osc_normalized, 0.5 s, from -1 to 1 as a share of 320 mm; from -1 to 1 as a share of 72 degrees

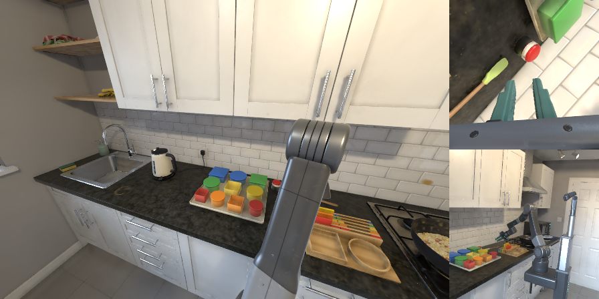R 661 -156 169, 78 22 -59, 29 70 65, 21. Base. Camera -79 24 691, 88 25 -40, 27 -96 0

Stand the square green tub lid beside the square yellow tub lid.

[0.185, 0.279, -0.077, 0.386, 0.027, -0.116, 0.61, 0.000, 0.000, 0.000]
